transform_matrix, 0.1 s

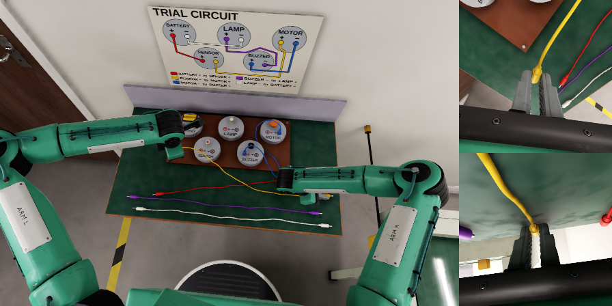R 508 -327 15, 4 -77 -64, 100 5 0, 11. L 555 219 186, 12 16 -98, -89 -42 -18, 11. Camera 167 -13 1047, 42 5 -91, 10 -100 -1
right matrix: -0.027 0.999 0.036 0.508 0.642 0.045 -0.766 -0.327 -0.766 0.002 -0.642 0.015; gripper: 0.011
left matrix: 0.437 -0.892 0.116 0.555 -0.894 -0.417 0.164 0.219 -0.098 -0.176 -0.980 0.186; gripper: 0.011

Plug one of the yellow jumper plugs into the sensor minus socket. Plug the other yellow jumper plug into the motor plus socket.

right matrix: -0.005 0.999 0.038 0.511 0.657 0.032 -0.754 -0.326 -0.754 0.022 -0.656 0.024; gripper: 0.000
left matrix: 0.437 -0.892 0.116 0.555 -0.894 -0.417 0.164 0.219 -0.098 -0.175 -0.980 0.186; gripper: 0.000
